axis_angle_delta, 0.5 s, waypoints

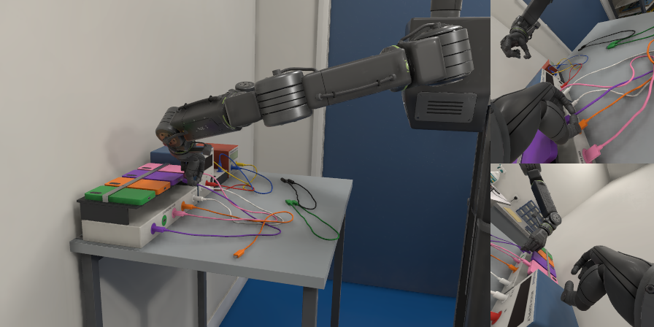R 665 -123 1029, 33 54 -77, 17 77 61, 7, tips 15 26 90, 15 53 92, 6 36 62, -9 34 55, -18 33 50. L 617 109 913, 6 -8 -99, 1 100 -8, 0, tips 14 -31 90, 16 -45 92, 5 -37 56, -8 -35 50, -18 -34 46. Base. Camera 178 1184 1255, 27 -93 -24, -96 -28 1

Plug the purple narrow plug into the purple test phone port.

right position: 0.0 -0.1 0.0; rotation: -0.80 -0.56 -0.19 0.6; gripper: 0.6; thumb: 0.0 0.0 0.0; index: 0.0 0.1 0.0; middle: 0.0 0.0 0.0; ring: 0.0 0.0 0.0; little: 0.0 0.0 0.0
left position: 0.9 0.0 0.3; rotation: -0.29 0.96 -0.02 1.5; thumb: 0.0 -0.2 -0.1; index: 0.0 0.3 -0.1; middle: 0.0 0.1 -0.1; ring: -0.1 0.0 -0.1; little: 0.1 0.1 -0.1
base: 0.0 0.1 0.0
